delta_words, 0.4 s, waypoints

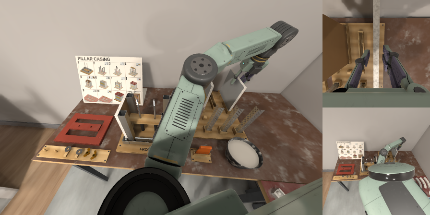R 428 346 526, 2 96 27, 100 0 -8, 34. Base. Head -17 47. Camera 529, 0 73 68, 100 0 0

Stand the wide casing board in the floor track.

R down 2 away 1 tipaway 0 close 26 B500500500
